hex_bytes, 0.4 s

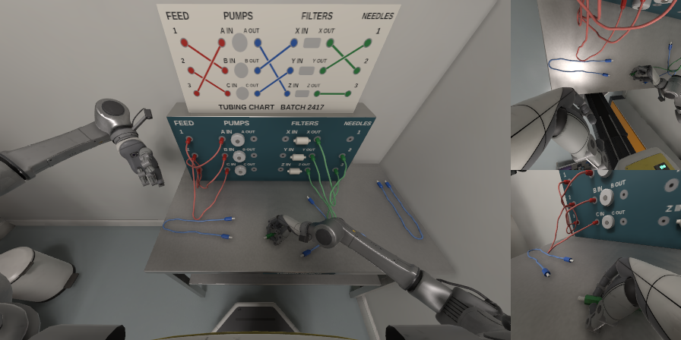R 60 681 285, -62 75 -23, -35 0 94, 2, tips 17 37 122, 20 63 124, 7 47 73, -11 43 65. L -272 355 310, 64 -1 -77, -1 -100 0, 17, tips 16 -27 122, 17 -74 123, 7 -47 80, -11 -44 72. Base. Head 0 46. Camera 685, 0 72 69, 100 0 0

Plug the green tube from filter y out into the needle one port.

9337E467C805814853FFF80080080080080080080180E7CF8008117DA800800800800800800D60800800800800800800800800800800800800800800800800800
